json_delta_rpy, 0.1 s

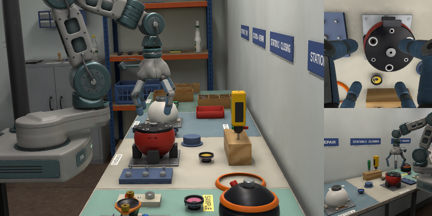R 365 194 182, 0 0 -100, 70 71 0, 99, tips 0 -58 157, 59 0 157, 0 60 158, -58 0 157. Base. Camera 508 -1192 467, -8 98 -20, 100 8 -4

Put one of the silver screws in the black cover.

{"arm": {"position": {"x": 2.9, "y": -9.7, "z": 8.5}, "grip": 0.48, "thumb": {"thumb_x": 0.0, "thumb_y": 3.7, "thumb_z": 0.0}, "index": {"index_x": -3.5, "index_y": 0.0, "index_z": 0.0}, "middle": {"middle_x": 0.0, "middle_y": -3.3, "middle_z": 0.0}, "ring": {"ring_x": 3.5, "ring_y": 0.0, "ring_z": 0.0}}}
